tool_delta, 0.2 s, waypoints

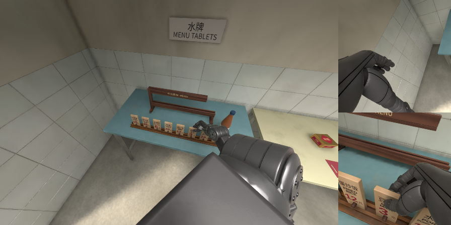R 162 606 420, -53 84 14, 26 0 97, 7, tips 13 27 104, 18 46 106, 3 46 105, -11 46 103, -24 42 92. L -433 126 64, 0 100 0, 62 0 -78, 81, tips 13 10 103, 18 -89 104, 3 -90 105, -11 -90 102, -24 -88 86. Base. Head -39 47. Camera 718, 0 73 68, 100 0 0

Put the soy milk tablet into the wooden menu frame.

R512500482500500500493t501514495i499492497m500496498r501497499l500500500 L500500500 B500500500
